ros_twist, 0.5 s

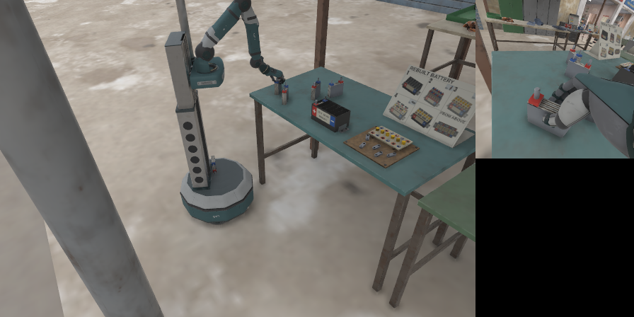R 501 147 920, 15 46 -88, 95 -31 0, 25, tips 15 25 124, 21 66 126, 4 66 125. Base. Camera 293 -1965 1919, -4 79 -61, 100 -1 -9

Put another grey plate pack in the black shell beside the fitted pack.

twist: {linear: {x: 0.001, y: 0.000, z: 0.019}, angular: {x: 0.00, y: 0.00, z: 0.00}}
gripper: {position: 0.007}
thumb: {thumb_x: 0.006, thumb_y: 0.050, thumb_z: -0.018}
index: {index_x: -0.002, index_y: -0.030, index_z: -0.014}
middle: {middle_x: 0.000, middle_y: -0.012, middle_z: -0.007}
cmd_vel: {linear: {x: 0.000, y: 0.000}, angular: {z: 0.000}}
